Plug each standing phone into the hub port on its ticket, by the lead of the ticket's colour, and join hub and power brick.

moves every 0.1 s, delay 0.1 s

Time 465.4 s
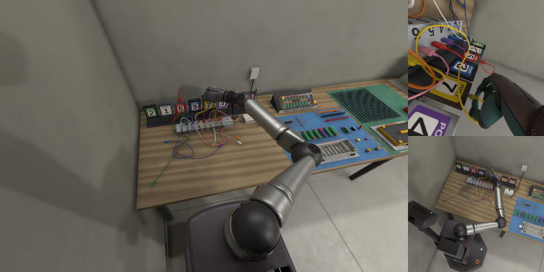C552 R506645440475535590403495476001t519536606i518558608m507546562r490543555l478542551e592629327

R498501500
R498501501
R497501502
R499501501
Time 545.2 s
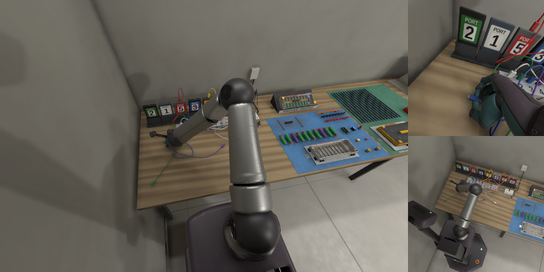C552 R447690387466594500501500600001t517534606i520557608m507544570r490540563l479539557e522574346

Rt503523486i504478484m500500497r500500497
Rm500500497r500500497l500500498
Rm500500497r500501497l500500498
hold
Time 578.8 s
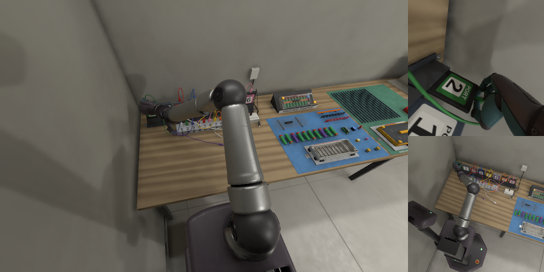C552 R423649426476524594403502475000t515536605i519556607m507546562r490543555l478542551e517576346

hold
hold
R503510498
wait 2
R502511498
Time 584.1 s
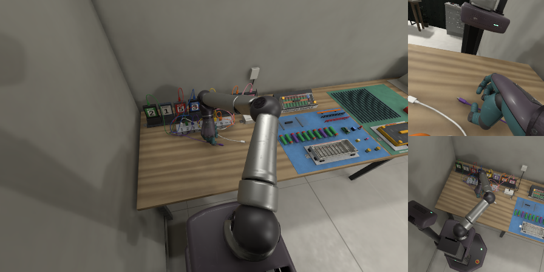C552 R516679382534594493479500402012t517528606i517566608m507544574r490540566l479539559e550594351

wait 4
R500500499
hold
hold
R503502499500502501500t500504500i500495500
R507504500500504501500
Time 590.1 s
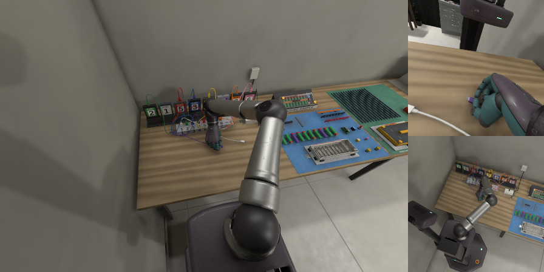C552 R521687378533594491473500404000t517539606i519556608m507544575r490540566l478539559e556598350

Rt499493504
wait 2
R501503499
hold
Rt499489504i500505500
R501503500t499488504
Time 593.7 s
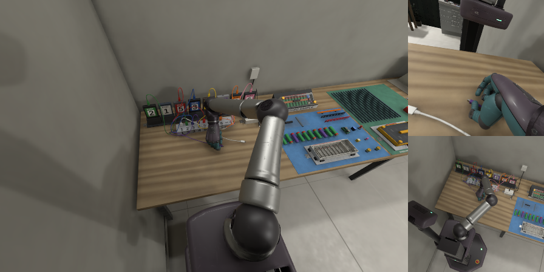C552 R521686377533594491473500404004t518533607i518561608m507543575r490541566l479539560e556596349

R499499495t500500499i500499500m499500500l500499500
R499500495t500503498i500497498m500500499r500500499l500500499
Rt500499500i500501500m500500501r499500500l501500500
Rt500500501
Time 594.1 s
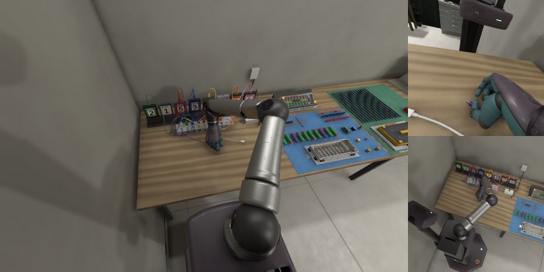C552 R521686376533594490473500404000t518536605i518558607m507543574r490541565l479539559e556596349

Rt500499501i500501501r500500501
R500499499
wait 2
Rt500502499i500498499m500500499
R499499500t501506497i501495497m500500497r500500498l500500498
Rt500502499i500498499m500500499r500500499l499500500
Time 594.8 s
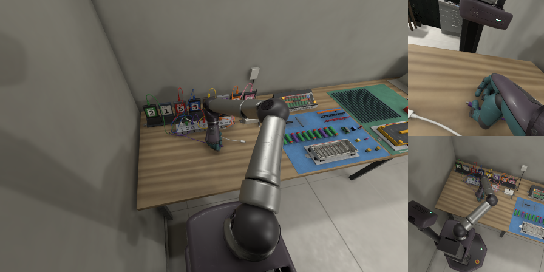C552 R521686376533594491473500404000t518537605i519558607m507543573r490541566l479539559e556596349

R499500500t501505498i501495498m500500498r500500498l500500498
R499500500t500508497i501493497m500500497r500500497l501500497
Rt499496502i499502502m500500502r500500501l501500501
Rt499495503m500500502l500500502
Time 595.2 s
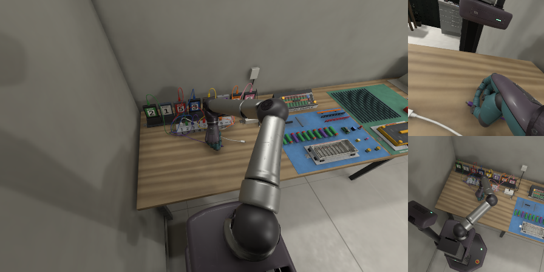C552 R521686376533594491473500404000t518541604i519553605m507543571r490540563l479539557e556596349

hold
R500500499m500500501l500500501
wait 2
R500501500
R501502500
R501503501
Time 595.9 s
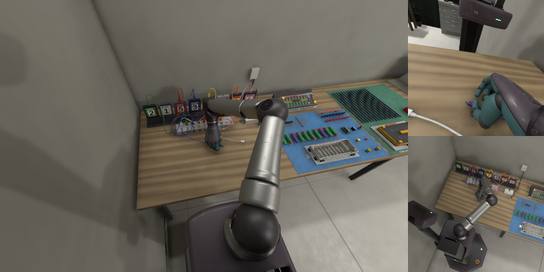C552 R520686376533594491473500404000t517536607i518558608m507543574r490541566l479539559e556596349

R501503500
R501502501
R501502502
R502501503t500498501
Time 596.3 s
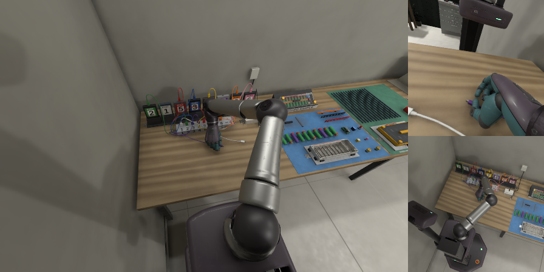C552 R520687377533594491473500404000t518537606i518558608m507543574r490541566l479539559e555596350

R502501504
R502501505
R502501505t499497502
R502502505
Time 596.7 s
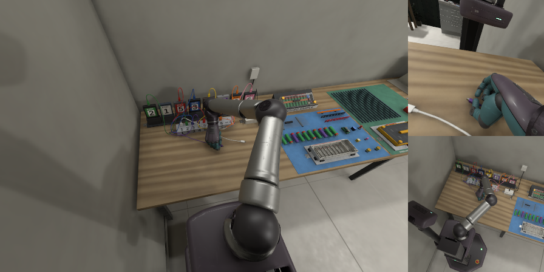C552 R521687378533594491473500404000t518538605i518558608m507543574r490541566l479539559e555597350

R502502505t499496503
R502503505
R502504504t498495504
R502505503
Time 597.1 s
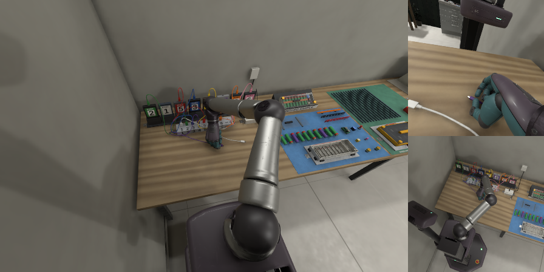C552 R521687380533594491473500404000t518537605i518558608m507543574r490541566l479539559e554598350

R501505501
R501502501t500501499
Rt501502498
Rt501503498
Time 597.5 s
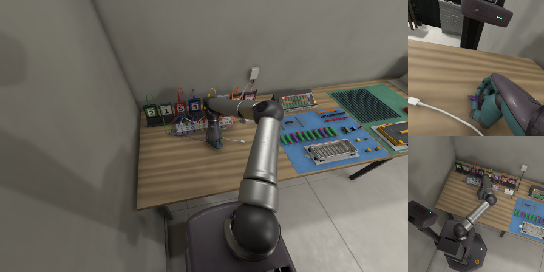C552 R522688381533594490473500404002t517534608i519557607m507543574r490541566l479539559e554599351

Rt501502498
Rt501505497i500497499m500500499r500500499l500500499
Rt501508496i501494498m500500497r500500497l500500497
Rt501506497i501496499
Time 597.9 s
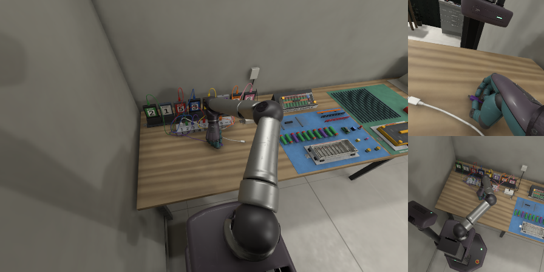C552 R522688381533594490473500404001t517534607i518558607m507543574r490541566l479539559e553599351

R501501501t500504498i500498501m500500497r500500497l501500497
R501501502i500499501m500500497l500501498
R501501503r500501498
R501501503t501504498
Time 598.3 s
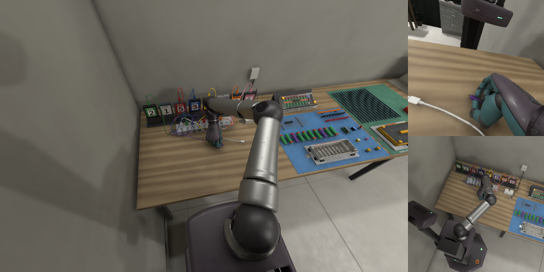C552 R522688381533594491473500404000t517535607i519556606m507543570r490540562l479539556e553599351

hold
Rm500501499
hold
Rm500501498r499500499l501500499
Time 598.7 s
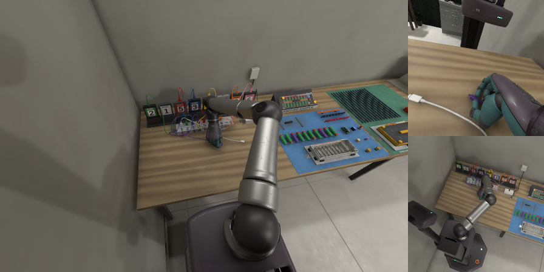C552 R522688382533594491473500404000t517535607i519556605m507543569r490541561l478540555e553600351

Rt500505497i500498500m500500497r499501497l500501498
Rt500504499i500499501
Rt500502499i500500501
Rt500501500m500500501r500500501
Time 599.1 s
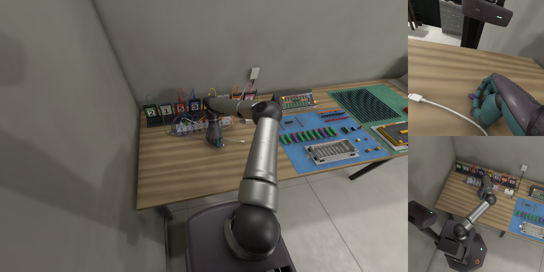C552 R522688382533594491473500404000t518538605i519553605m507544566r490542558l478541553e553600351

Ri499502502m500500502r500499502l501499501
Rm500500503r500499503l501499502
Rt500500501m500500503l501499503
Rm499500503r500500502
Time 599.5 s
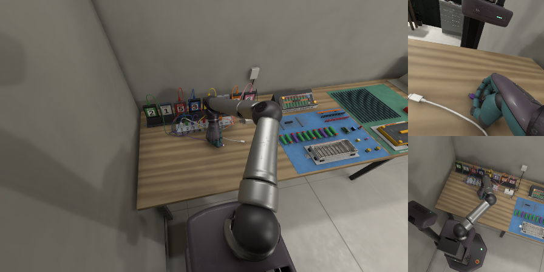C552 R522688382533594491473500404000t518538606i519553605m507544568r490541561l479540555e553600351

R500500498t500499500i499504502m499500503r500500502l500500502
R500500497
R500500496t500499500m500500502r500499501
R500500495t499498500i499503502m500500503r500499503l501499503
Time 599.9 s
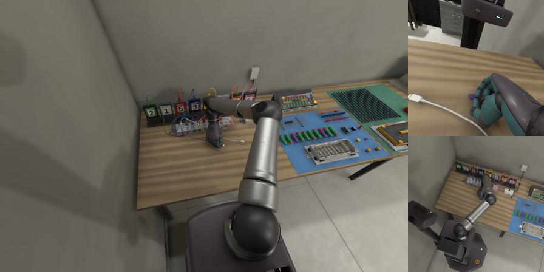C552 R522688382533594491473500404000t518537606i519556606m506544571r490541563l478540557e553599351

Rt500499500i499503502
R500501496i499503503m500500502
Ri499503503
Ri499503503
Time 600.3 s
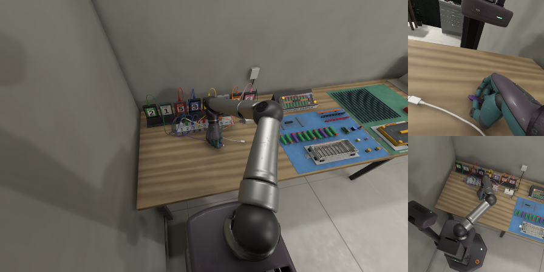C552 R522688381533594491473500404000t518535607i519557607m506543574r490540566l479539560e553599351

hold
R500500499i499503503
hold
Ri499503503
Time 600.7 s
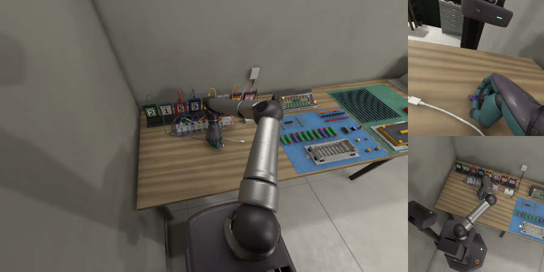C552 R522688381533594490473500404001t518535607i518558607m506544574r490540566l479539560e554599351

Rt500502500
hold
hold
R500501499
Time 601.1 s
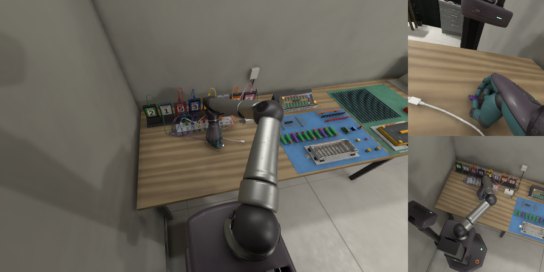C552 R522687381533594490473500404000t518536607i518558608m506544574r490540566l479539560e554599351

hold
Rt499500499i499504502
R500502498t499499499i499504501
hold
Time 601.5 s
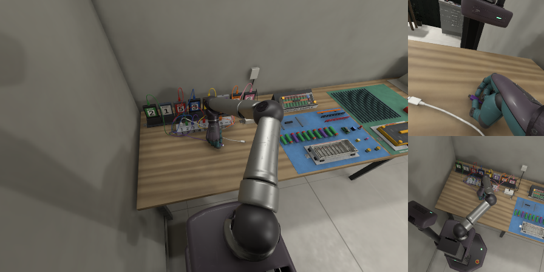C552 R522688381533594490473500404002t517536606i518561609m506544574r490540566l479539560e554599351

R500502498t500499500i500501500
R500502498i500498499
R500502498
R500503499
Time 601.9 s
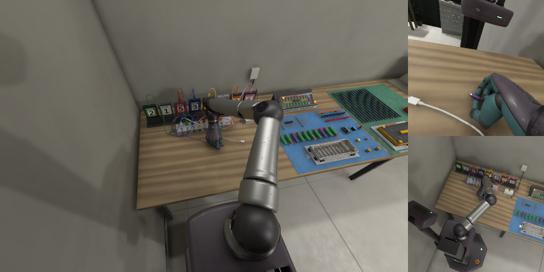C552 R522688381533594491473500404003t517535606i518561609m506544574r490540566l479539560e554599351

R500503499i500499499
R500503500
R500503500
Ri500499500
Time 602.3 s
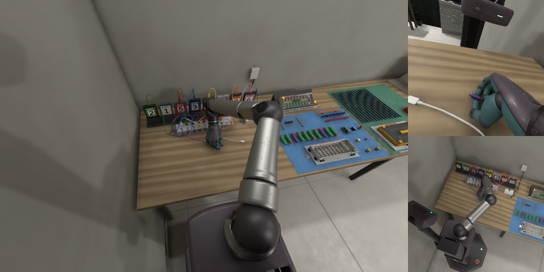C552 R522689381533594491473500404002t517535606i518560608m506544574r490540566l479539560e553600351

hold
Rt500499501
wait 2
R501498499
R501494499t500498501
R501491499
R500488499t500499500
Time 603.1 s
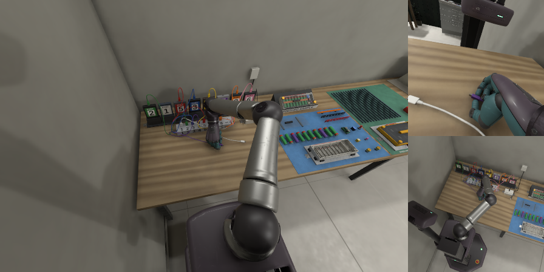C552 R522689381533594491473500404003t518534606i518560608m506544574r490540566l479539560e553600351

R499490498t500501500
R499492497
R499495497
hold
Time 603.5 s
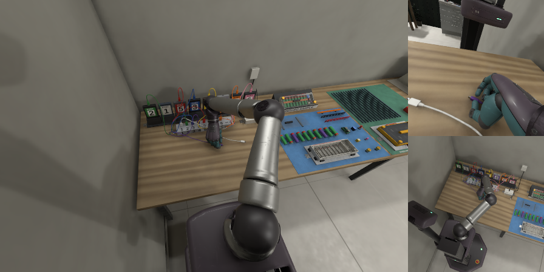C552 R522686380533594491473500404003t518534607i518560608m506544574r490540566l479539560e554597350

hold
hold
R500499498
R499499496t500503498i501496498m500500499r500500499l500500499
R499499495t500502500i500498500m500500501r500500501l500501500
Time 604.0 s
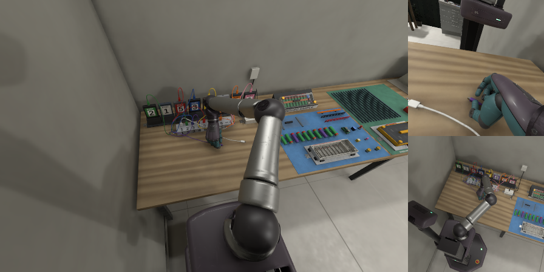C552 R521686380533594491473500404002t518534607i518560608m506544574r490540566l479539560e554597350

R498500495t500505498i501495498m500500499r500500499l500500499
R499500495t500499500i500500501m500500501r500500501l500500501
Rt501503498i501496498m500500499r500500499l500500499
R500499497t500498501i500502501m500500501r500500501l500500501
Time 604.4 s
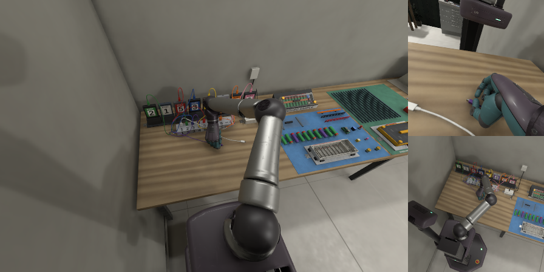C552 R521686379533594491473500404000t518537605i519556607m506543574r490540566l478539559e554596350

Ri499502501
hold
Rl501500500
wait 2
R500501499
R500502498
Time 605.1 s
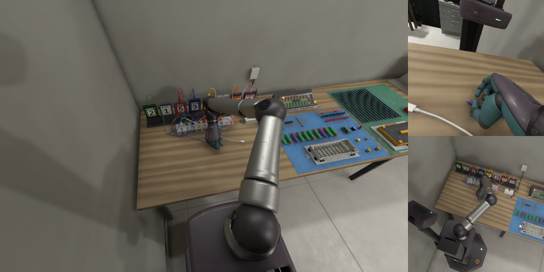C552 R521686378533594491473500404000t518536606i518558608m506543574r490540566l479539560e554596350

R500504498
R500504499
R501502501
R501501502
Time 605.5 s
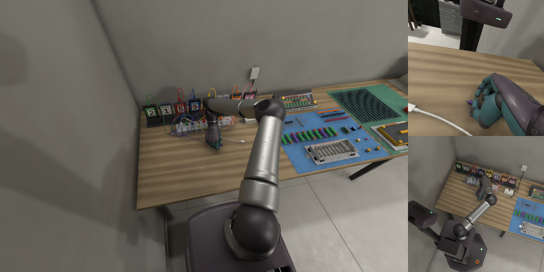C552 R521686378533594491473500404000t518536606i518558608m506543574r490540566l479539560e554596350

R501501503
R502501504
R502501505t499498502
R502501505
